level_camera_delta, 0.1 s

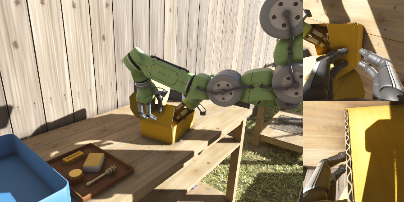R 128 446 1101, -61 73 31, -52 -7 -85, 3, tips 18 -11 144, 18 8 142, -18 9 144, -18 -10 142. L 6 351 885, 22 91 36, -48 42 -77, 26, tips 18 21 146, 18 -21 146, -18 -21 146, -18 21 146. Base. Camera 480, 0 32 95, 100 0 0

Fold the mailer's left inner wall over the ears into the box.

R500505499499500500497t500521489i500474484m500472484r500523487 L498519498498500501501t500500500i500500500m500500500r500500499 B500500500
